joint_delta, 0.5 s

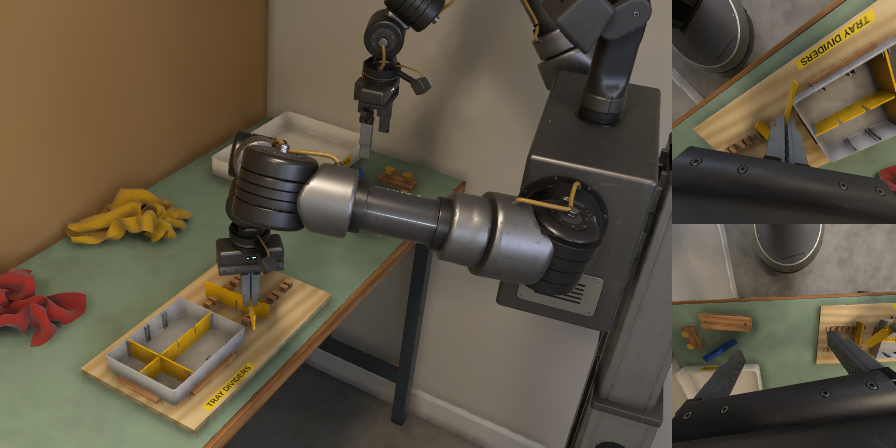R joints 144 13 -130 119 -43 35 -168, 436 -129 308, 0 0 -100, 0 100 0, 110. L joints 102 22 -115 93 -69 10 104, 551 185 106, 0 -1 -100, 84 55 -1, 2. Torso joints 802. Camera 79 1191 990, 26 -80 -54, -94 -34 6

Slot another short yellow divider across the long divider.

R500500500500500500499500 L462507520336464514711498
